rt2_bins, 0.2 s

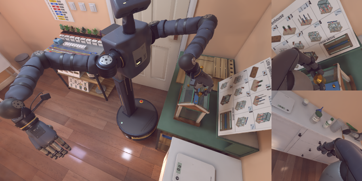R 160 -621 358, 0 0 -100, 100 0 0, 96, tips 15 -12 123, 21 106 124, 4 106 125, -13 107 122, -28 104 102. L 530 -1 333, 5 -2 -100, -84 -54 -3, 15, tips 15 -31 125, 24 -59 126, 6 -61 125, -11 -43 56, -22 -42 51. Base. Camera 560 -512 913, -44 43 -79, 77 64 -8

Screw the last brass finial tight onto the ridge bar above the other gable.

0 128 128 128 128 128 128 0 128 128 128 128 128 128 128 128 128 128 128 128 128 128 128 128 124 115 127 129 130 255 128 128 128 128 128 128 128 128 128 128 128 128 128 128 128 128 128 128
